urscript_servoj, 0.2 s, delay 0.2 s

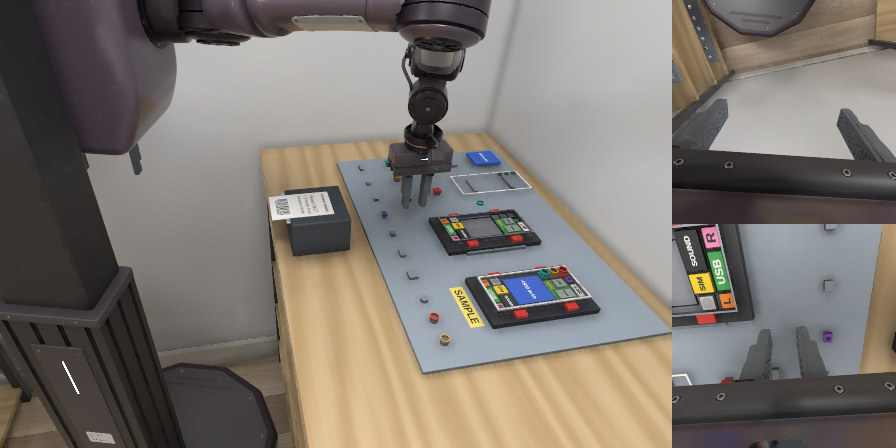R joints 70 116 -100 113 -62 -3 70, 214 -535 59, 0 0 -100, -28 96 0, 24. L joints -28 -5 -12 134 -30 -109 37, 281 122 50, 0 0 -100, 0 100 0, 110. Torso joints 785. Base. Camera -590 -437 588, 80 6 -60, 9 -100 2
servoj([1.2291, 2.0176, -1.7372, 1.9734, -1.0755, -0.0511, 1.2144]) # right
rq_move(199) # right
servoj([-0.4902, -0.0827, -0.2044, 2.3303, -0.5311, -1.9056, 0.6499]) # left
rq_move(0) # left
set_torso([0.785])
set_base([0.000, 0.000, 0.0000])

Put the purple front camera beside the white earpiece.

servoj([1.2371, 1.9777, -1.7947, 2.0968, -1.0420, -0.1416, 1.3467]) # right
servoj([-0.4905, -0.0803, -0.2056, 2.3281, -0.5317, -1.9019, 0.6533]) # left
set_torso([0.787])
set_base([0.000, 0.000, 0.0004])
